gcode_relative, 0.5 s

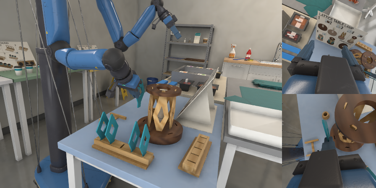R 432 -200 175, 24 65 -72, 94 -34 0, 3. L 582 200 436, 65 -2 -76, -3 -100 0, 94. Camera 580 -894 409, -17 94 -31, 98 20 7

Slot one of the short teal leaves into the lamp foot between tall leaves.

T1 G91 G1 X25.4 Y117.3 Z7.0 A-0.2 B0.2 C-11.7 S0.1
